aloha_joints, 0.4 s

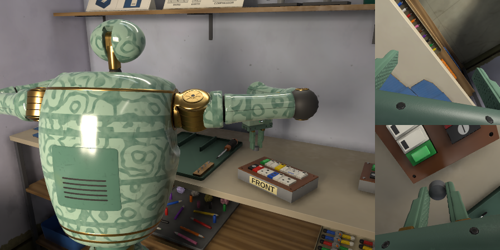R joints 128 83 -120 114 121 -100 26, 433 -432 103, 1 0 -100, -56 83 0, 25. L joints 83 74 -65 120 128 -119 107, 438 351 126, -1 0 -100, -37 93 0, 110. Torso joints 214. Base. Camera -817 -398 595, 93 18 -31, 18 -98 -2
[1.446, 1.288, -1.143, 2.099, 2.233, -2.079, 1.873, 1.00, 2.241, 1.455, -2.097, 1.985, 2.111, -1.744, 0.455, 0.22, 0.214, 0.000, 0.000, 0.000]

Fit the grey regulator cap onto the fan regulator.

[1.451, 1.289, -1.142, 2.101, 2.238, -2.084, 1.877, 1.00, 2.324, 1.821, -2.032, 1.981, 2.148, -2.023, 0.340, 0.14, 0.213, 0.000, 0.000, 0.000]
